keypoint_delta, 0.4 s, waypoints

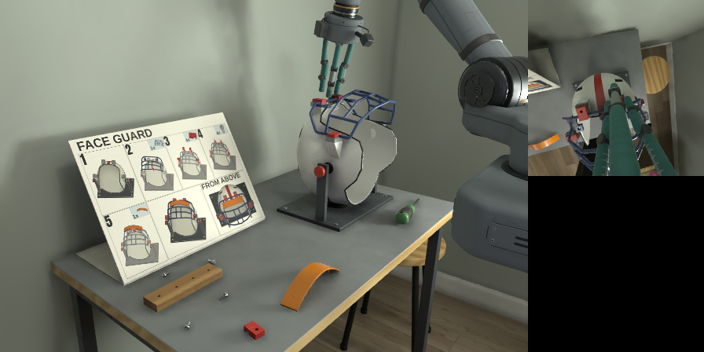R 182 156 1237, -11 97 22, 16 -20 97, 32. Camera 472, 0 31 95, 100 0 0

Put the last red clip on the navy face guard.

R500455461501499511487497502
